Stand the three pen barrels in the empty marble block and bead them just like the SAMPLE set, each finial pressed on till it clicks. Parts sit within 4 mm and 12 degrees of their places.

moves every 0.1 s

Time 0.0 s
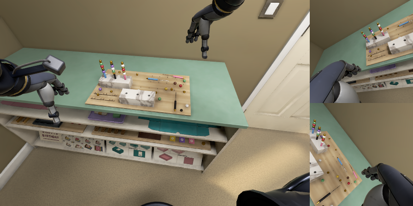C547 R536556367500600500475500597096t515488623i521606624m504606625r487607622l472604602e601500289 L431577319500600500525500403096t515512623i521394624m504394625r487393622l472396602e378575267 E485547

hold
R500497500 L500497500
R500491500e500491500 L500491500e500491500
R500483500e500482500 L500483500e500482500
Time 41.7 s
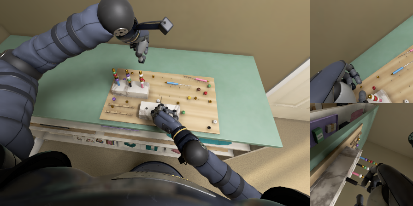C560 R511629318514533593401498516010t518529606i518565608m506544574r490540566l479540559e591626224 L491590350504600499483499402007t517469606i518437607m506457573r490460565l478461559e410572319 E508560

R526491498483503505500 L531527512500502498500i500499500
R526491499483503504500 L531526512500502497500
R527491499482503504500 L531527512
R527491500482503505500 L531527513500501498500
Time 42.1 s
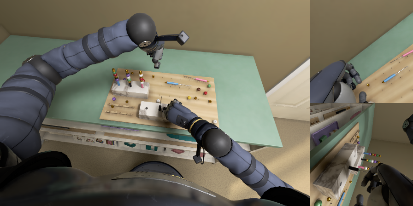C560 R524626317514559579402496521010t518529606i518565608m506544574r490540566l478539560e603620232 L506603356507600497479499402010t517471607i518436608m506456575r490460566l478461560e421579322 E508560

R527491500482503505500 L532527513500501497500
R527491500482503504500 L532527512500502497500
R527491499483502504500 L531526512
R527492499483502505500 L531526512501501498500e525508501
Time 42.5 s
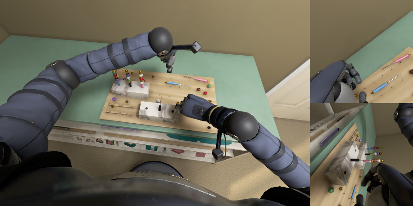C560 R536623316512578561403495526010t518529606i518565608m506544574r490540566l478539560e614610239 L520615362510599496477499403010t517471607i518436608m506456575r490460566l478461560e432584322 E508560

R527492500482503505500 L532527512501502497500
R527492500482503505500 L532527513500502497500
R527492501482503505500 L531527513
R527492500482503505500 L531526512500501498500
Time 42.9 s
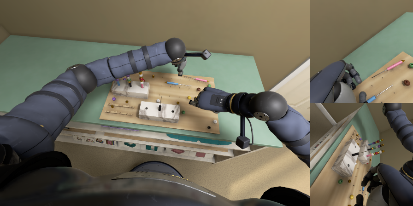C560 R548620315508592537405496531010t518529606i518565608m506544574r490540566l478539560e623599242 L534627367513599496475499403010t517471607i518436608m506456575r490460566l478461560e444588322 E508560

R527492500483502505500 L531526512500502497500
R527493500483502505500 L531526513
R527493501482503504500 L531527513500501498500
R526493500483503504500 L531526512500501497500e535498494
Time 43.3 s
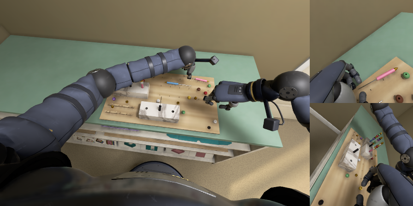C560 R559617315502599512407498536010t518529606i518565608m506544574r490540566l478539560e628591243 L548638373515599495472499404010t517471607i518436608m506456575r490460566l478461560e459590319 E508560

R524494500485502504500 L529525511500501497500e534491496
R517496500489502503500 L523519509501501498500e529488497
R511497500492501502500 L516513506e522491497
R505498500 L508505504e512494498
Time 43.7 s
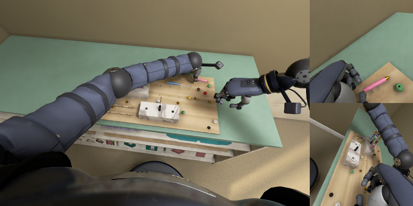C560 R567615314497600495408500538010t518529606i518565608m506544574r490540566l478539560e629588244 L558647376518598495471500404010t517471607i518436608m506456575r490460566l478461560e471586318 E508560

R501499500 L502501502500500499500
hold
hold
L499505499
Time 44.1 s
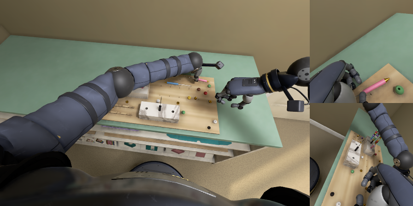C560 R568615314497600494408500538010t518529606i518565608m506544574r490540566l478539560e629588244 L559648377518598495471500404010t517471607i518436608m506456575r490460566l478461560e472586317 E508560

L499509500
L499511500
L500510500t500496500i500504500
L500510499t500495500i500505500
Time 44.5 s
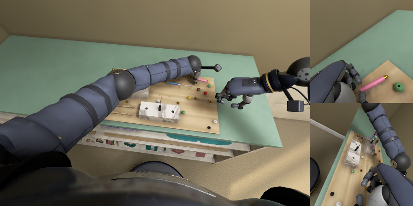C560 R567615314497600494408500538010t518529606i518565608m506544574r490540566l478539560e629588244 L558652377518598494471500404008t517470607i518436608m506456575r490460566l478461560e473588316 E508560

L500508499i500505500
Li500505500
L499501501t500498500i501505500
Li501505500
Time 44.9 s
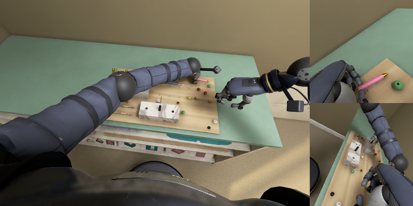C560 R567615314497600494408500538010t518529606i518565608m506544574r490540566l478539560e629588245 L558654377518598495471500404001t518466607i518443608m506456574r490460566l478461560e474588315 E508560

Lt500501499i500502499r500500499l501500499
Lt501497497i501504497m500500497r500500498l501500498
Lt501493496i501507495r500500497l501500497
Lt501492496m500500497r500500497
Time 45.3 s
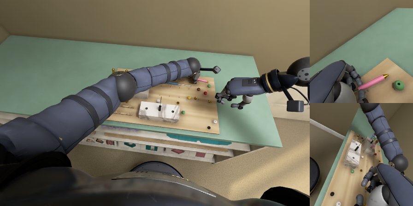C560 R567615314497600494408500538010t518529606i518565608m506544574r490540566l478539560e629588244 L558654377518598495471500404000t518465605i519445607m506456572r490460564l479461558e474588315 E508560

Lt500491496i501508496m500500497r500500497l501500497
L500499500m500500497r500500497
L500493500m500500497r500500497l500500498
L500485500m500500497r500500497l500500498
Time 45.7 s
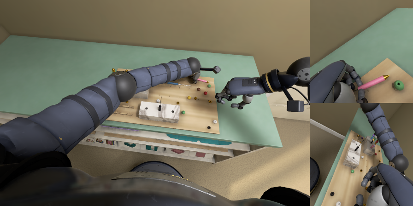C560 R567615314497600494408500538010t518529606i518565608m506544574r490540566l478539560e629588244 L558653377518598495471500404000t517465605i519445607m507456569r490460561l479461555e474588316 E508560

L500480500501501500500
L500478499503502501500t502492496m500500497r500499497l500499498e492487510
L501475499506506503500e490481512
L501470499510509504500m500500497l500499498e488481512
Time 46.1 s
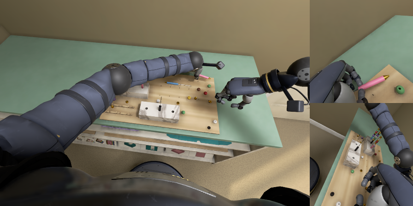C560 R567615314497600494408500538010t518529606i518565608m506544574r490540566l478539560e629588244 L558644377516599499467504406000t518465605i519445607m507456565r490460558l478460553e470583320 E508560

L501465498512511505500e486483511
L500462498513511505500m500499498r500499499l500499499e487481511
L500461497513511505500e487483509
L500459497513511505500e487486507
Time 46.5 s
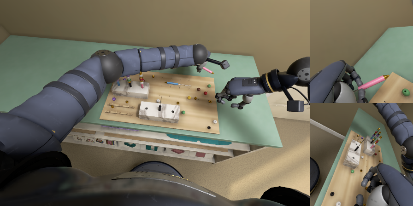C560 R567615314497600494408500538010t518529606i518565608m506544574r490540566l478539560e629588244 L558628376510598516451519415000t518465605i519445607m507455563r490459556l478459551e464575324 E508560

L496459495513512505500r499498499e483485508
L492460492513512505500e480481509
L486468488513511505500e475482508
L482476485513511505500
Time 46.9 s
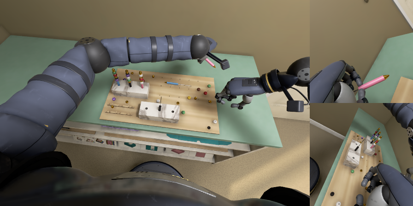C560 R567615314497600494408500538010t518529606i518565608m506544574r490540566l478539560e629588244 L556613374507595532438529428000t518465605i519445607m507455562r490457556l478459551e455568328 E508560

L482485485513511505500
L483491485513512505500
L482496484513512505500
L479499483513511506500
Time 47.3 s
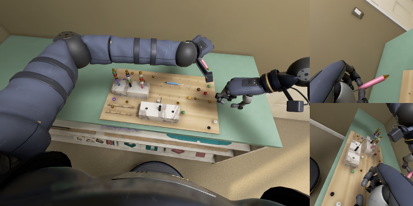C560 R567615314497600494408500538010t518529606i518565608m506544574r490540566l478539560e629588244 L547606368508585551423538449000t518465605i519445607m507455562r490457556l478459551e443566329 E508560

L475501480513511505500
L471501477513511505500e465499496
L468502475513511505500e463498494
Re499504500 L468501475513512505500e462498492
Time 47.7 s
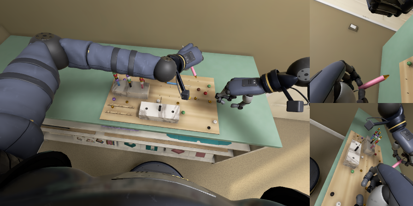C560 R568615314497600494408500538010t518529606i518565608m506544574r490540566l478539560e629588244 L535606359512574566413540471000t518465605i519445607m507455562r490457556l478459551e428566327 E508560

L468502475513512506500e462499490
L468502475513511506500e463499488
L468502475513511505500
L468502476513511505500
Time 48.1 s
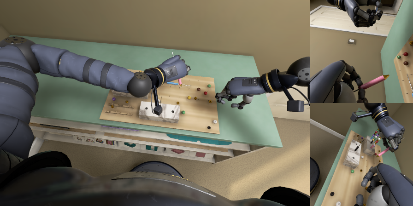C560 R568615314497600494408500538010t518529606i518565608m506544574r490540566l478539560e629589244 L521606348519561577407536494000t518465605i519445607m507455562r490457556l478459551e411566322 E508560

L468502476513511505500
L468502476513511505500
L468502476513512505500e461495473
L469502477513512505500e462495470
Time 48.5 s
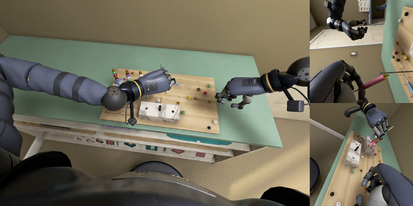C560 R568615314497600494408500538010t518529606i518565608m506544574r490540566l478539560e629589244 L509606339527548583405529514000t518465605i519445607m507455562r490457556l478459551e394566311 E508560

L476502483513511505500
L483503489513511505500
L484505490513511505500
L480511487513511505500
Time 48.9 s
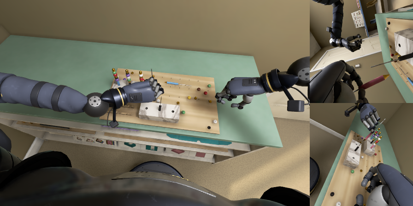C560 R567615314497600494408500538010t518529606i518565608m506544574r490540566l478539560e629589244 L499607331540532586408515537000t518465605i519445607m507455562r490457556l478459551e382565299 E508560

L480522486513511505500
L482532488512510505500e488512478
L489530493508507504500
L497521498505505502500
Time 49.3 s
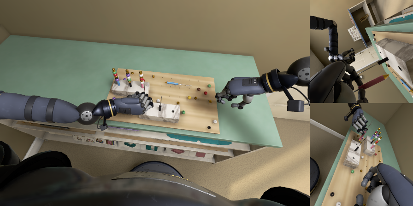C560 R568615314497600494408500538010t518529606i518565608m506544574r490540566l478539560e629589245 L492617326550521584414502551000t518465605i519445607m507455562r490457556l478459551e377570290 E508560

L501510500503503501500
hold
hold
hold
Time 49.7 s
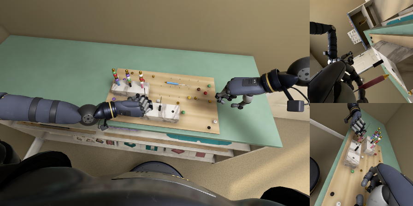C560 R567615314497600494408500538010t518529606i518565608m506544574r490540566l478539560e629589244 L492620326552519583415500553000t518465605i519445607m507455562r490457556l478459551e377571290 E508560

hold
L500505501498500499500
L500509501497500498500
L500510500497500498500
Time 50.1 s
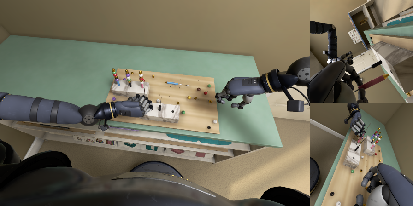C560 R567615314497600494408500538010t518529606i518565608m506544574r490540566l478539560e629589245 L492622326552520583415502553000t518465605i519445607m507455562r490457556l478459551e377571291 E508560

L500510500
L500510500
L500511500
L500513500
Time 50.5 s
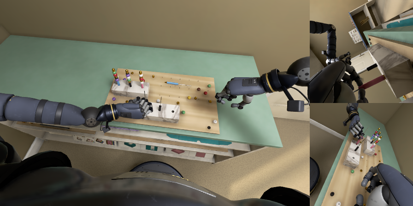C560 R567615314497600494408500538010t518529606i518565608m506544574r490540566l478539560e629589245 L492626326553521582415504553000t518465605i519445607m507455562r490457556l478459551e379574292 E508560

L500515500t500494498i501506497
L500515500t500498499i500502499
L500514500t500501500i500499500
Lt501502500i500498500
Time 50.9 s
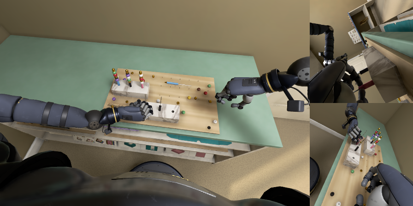C560 R567615314497600494408500538010t518529606i518565608m506544574r490540566l478539560e629589245 L492633326553521582415504553001t518465606i519444608m507455562r490457556l478459551e381577293 E508560

L500503500t500504500i499497500
L500500500t500504500i499496500
Lt499504500i499493500m500501505r500502504l500500503
Lt500502500m500501506r500501504l500501503
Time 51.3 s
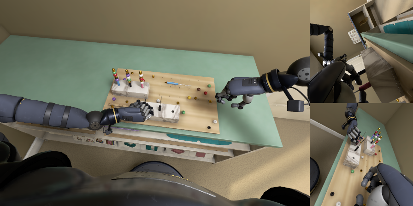C560 R567615314497600494408500538010t518529606i518565608m506544574r490540566l478539560e629589245 L492633326553521582415504553008t518470606i518439608m507456564r490458557l478459552e381577293 E508560

Lm500500507r500502507l501502506
Lm500500506l501501503
R499500501500501500500 L499499499m500500505r500500503l500500503
R497502504500503500500 L498497496r500500502l500500502
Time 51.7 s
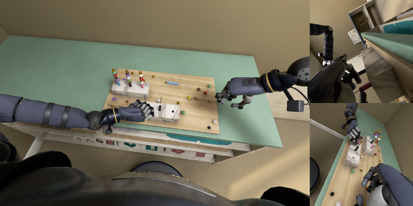C560 R567615314497600494408500539010t518529606i518565608m506544574r490540566l478539560e629589245 L492633326553521582415504553010t518471606i518435608m507456572r490460563l478460557e381577293 E508560

R494505508500506501500 L496495493r500500502
R490509515499511501500 L493493489m500500501
R486513521499515501500 L491491487r500500501l501500501
R483514524499517502500 L491493492497498500500
